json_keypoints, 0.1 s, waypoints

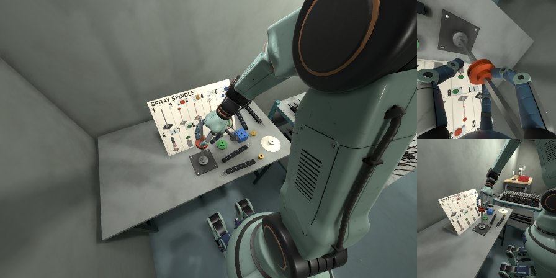R 362 64 210, 3 54 -84, 7 84 54, 46, tips 0 -54 146, 15 9 146, -19 10 147. Base. Camera 42 181 728, 51 -23 -83, -41 -91 0
{"arm": {"points": [358.5, -0.6, 311.1, 360.2, 36.4, 192.2, 364.5, 92.0, 228.1], "thumb": [0.0, -54.0, 146.4], "index": [15.3, 9.3, 145.6], "middle": [-19.1, 10.2, 147.4]}, "base": [0.0, 0.0, 0.000]}

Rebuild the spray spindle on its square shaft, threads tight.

{"arm": {"points": [357.4, -2.0, 262.4, 359.9, 41.0, 147.6, 363.2, 83.6, 174.7], "thumb": [0.0, -53.1, 147.2], "index": [7.1, 5.4, 141.7], "middle": [-10.6, 6.9, 144.3]}, "base": [0.5, 0.6, -0.001]}
